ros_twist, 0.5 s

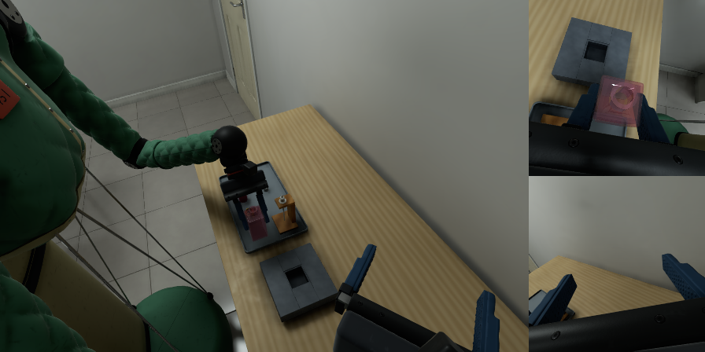R 606 -474 406, 79 58 -19, 60 -80 4, 110. L 488 -126 146, 0 -68 -73, -100 0 0, 44. Camera 420 -564 739, 17 69 -70, 93 -34 -11

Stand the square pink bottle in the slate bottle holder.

right_twist: {linear: {x: 0.000, y: 0.000, z: 0.000}, angular: {x: 0.00, y: 0.00, z: 0.00}}
right_gripper: {position: 0.110}
left_twist: {linear: {x: 0.081, y: -0.199, z: -0.028}, angular: {x: 0.00, y: 0.00, z: 0.00}}
left_gripper: {position: 0.034}
